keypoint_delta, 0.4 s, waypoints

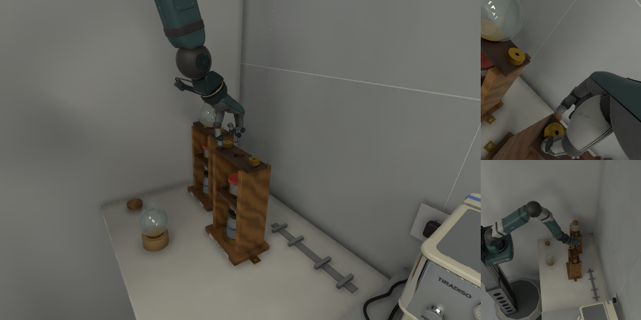R -21 248 681, 0 100 0, 77 0 64, 27, tips 11 15 125, 15 71 125, 6 43 74. Base. Camera 540, 2 41 91, 100 -4 0

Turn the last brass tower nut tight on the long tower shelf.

R474500491508500507492500495t505509499i500500500m500500500 B500500500
